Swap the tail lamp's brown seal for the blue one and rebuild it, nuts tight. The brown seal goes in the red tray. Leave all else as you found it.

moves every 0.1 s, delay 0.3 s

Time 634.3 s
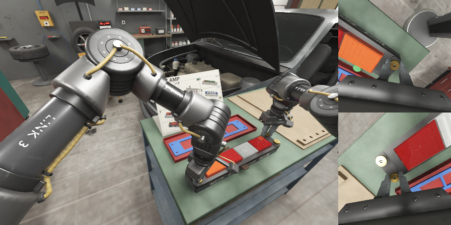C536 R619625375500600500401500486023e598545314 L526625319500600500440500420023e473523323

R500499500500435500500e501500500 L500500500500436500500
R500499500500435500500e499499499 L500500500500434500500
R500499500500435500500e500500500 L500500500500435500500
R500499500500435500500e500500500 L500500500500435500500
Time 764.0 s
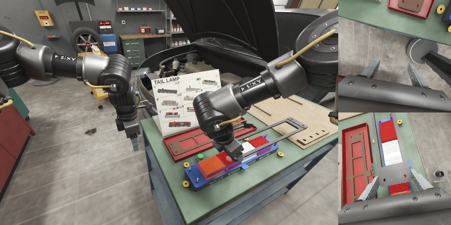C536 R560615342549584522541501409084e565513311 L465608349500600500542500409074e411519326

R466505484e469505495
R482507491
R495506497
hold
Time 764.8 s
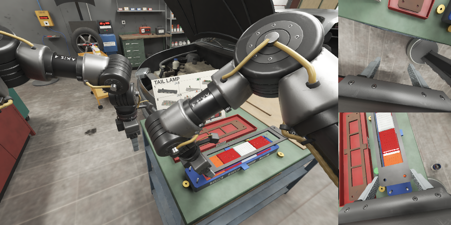C536 R533617330549584522541500409084e541516309 L465608349500600500542500409074e411519326

R482502492
R477503489
R479503490e483509498
R487504493e490510501
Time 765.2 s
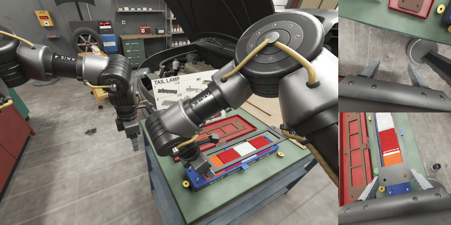C536 R533617330549584522540500409084e541516309 L465608349500600500542500409074e411519326

R494506497
R500506500
R501507500
R500506500
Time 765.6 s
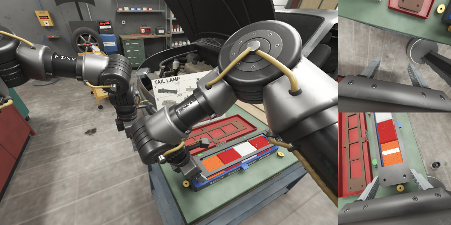C536 R525619326550584522541500409084e535519308 L465608350500600500542500409074e412519326

R500506500
R500504500
hold
hold
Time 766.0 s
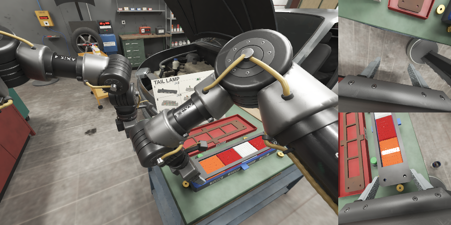C536 R525622326549584522541500409084e534521309 L465608349500600500542500409074e411519326

hold
hold
R500506499
R500512499
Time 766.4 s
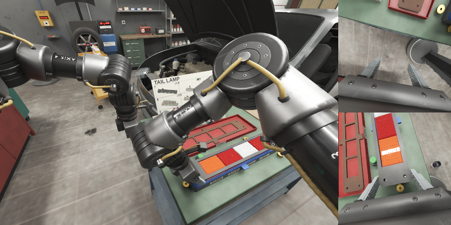C536 R525623326549584522541500409084e534522309 L465608349500600500542500409074e411519326

R501515499
R501512500
R501507500
hold
hold
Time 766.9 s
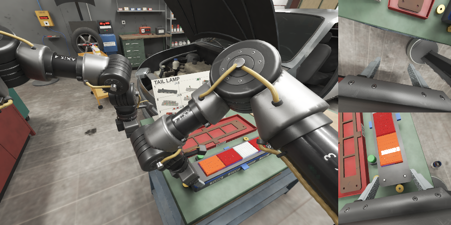C536 R525626326549584522541500409084e533525310 L465608349500600500542500409074e411519326

R500501500
hold
R500502500500500500512 L500500500500500500466
hold
hold
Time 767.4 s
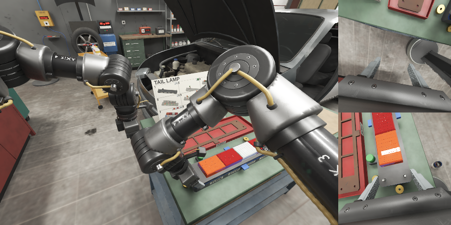C536 R525628326550584522541500409084e533527310 L465608350500600500542500409074e411519326

hold
hold
hold
hold
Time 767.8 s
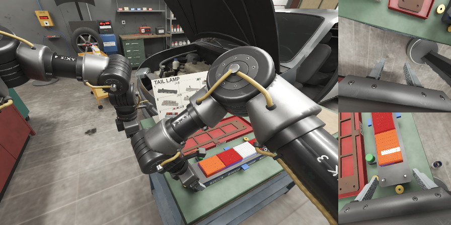C536 R525628326550584522541500409096e533527310 L465608349500600500542500409044e411519326

hold
R500494500 L506501499500495500500
R500484500 L516503498500487500500
R505474504499497501500e510472493 L531505496500476500500
R515469511498492503500e525463493 L545507494500464500500
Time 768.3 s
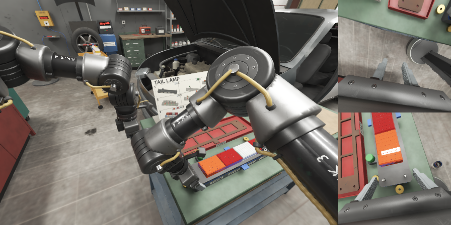C536 R525628326550584522541500409096e533527310 L465608349500600500542500409040e411519326

R529473522497483505500 L556509491500456500500e550502509
R543485533495475508500 L561510491500451500500e555503507
R552497539493469509500 L562510491500450500500e556508506
R556501542491466510500 L562511491500449500500e555514505
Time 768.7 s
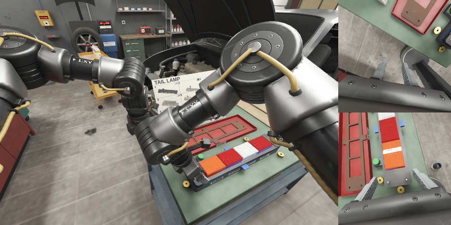C536 R528619329547585524547500411096e537519309 L477611348500600500570500429040e420521329

R554502541490466509500e609512499 L561511492500450500500e557510500
R554501541490466507500e605522493 L560512491500450500500e558512497
R555501539489465506500 L553517492501456500500e550519497
R557500539489465504500e567522485 L540526493501467500500e538526499
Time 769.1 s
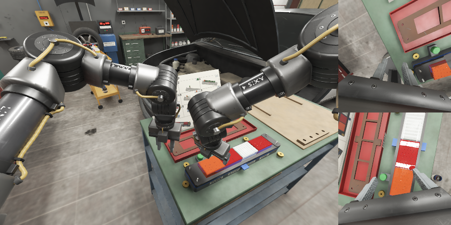C536 R546617343525592530577500436096e566512310 L499614344499600500599500485040e440524331

R556500539488465503500e548523489 L523529496500479499500
R554501539488465502500e529526497 L509524499500490499500
R555501539488466500500e508525506 L501515501
R555501537488466499500e486521514
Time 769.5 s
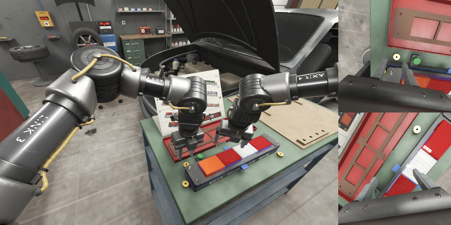C536 R567617358506597523597500476096e600519306 L518622342499600500593501537040e460530331

R552505534489469498500e467524522
R546515530491473497500e457536527
R532523522494480497500e459543525
R517524513497488498500e473535516 L499500500
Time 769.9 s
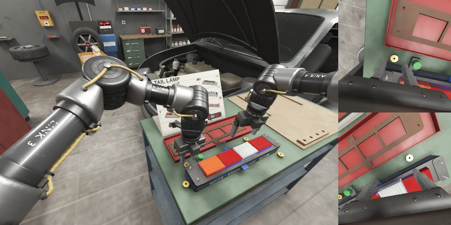C536 R589618372498600507598500520096e606529307 L519628341500600500591500542040e463536331

R506517505e488524508
R501509500e497510502
Re500502500
hold
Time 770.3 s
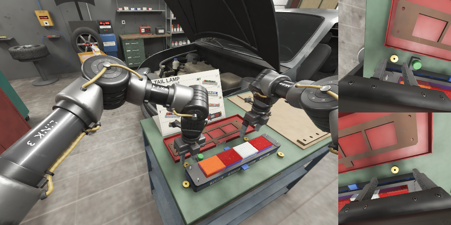C536 R600626379499600499591501542096e592542316 L519627341500600500591500542040e463536330

hold
R499500501
hold
R500500500500500500460
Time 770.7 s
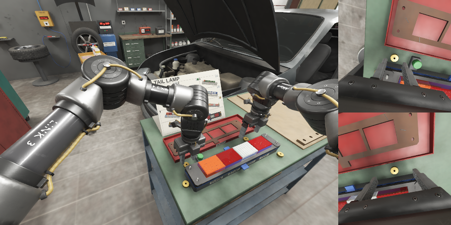C536 R600627379500600500591500542096e591544317 L519627341500600500591500542040e463536331

R500500499500500500460
R500500500500500500460
R499499500500500500460
R500499500500500500461
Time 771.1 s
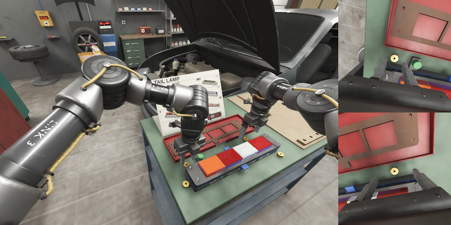C536 R600627379500600500591500542096e591544317 L519627341500600500591500542040e463536331

hold
hold
hold
R500501500 L500501500
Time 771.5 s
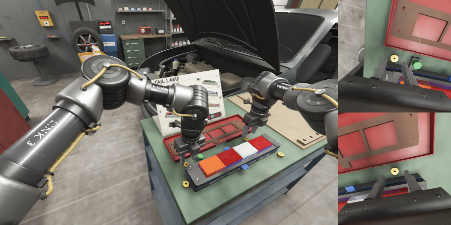C536 R600627379500600500591500542046e591544317 L519627341500600500591500542040e463536331

R499507500 L500506500
R499514500 L499513501
R498520501 L499520501
R499522501 L499523501
R499520501 L500521500
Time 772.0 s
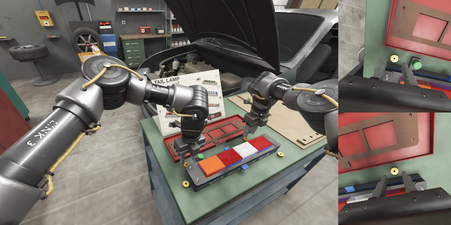C536 R600628379500600500591500542040e591545317 L519628341500600500591500542040e463536331

R500515500 L500515500
R500508500 L500508500
hold
hold
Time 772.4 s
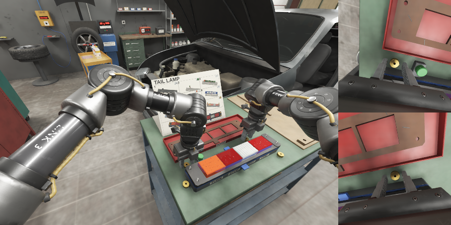C536 R599635379500600500591500542040e590550317 L519636342500600500591500542040e464542332

hold
hold
R500500500501500500460 L500500499500500500460
hold
hold
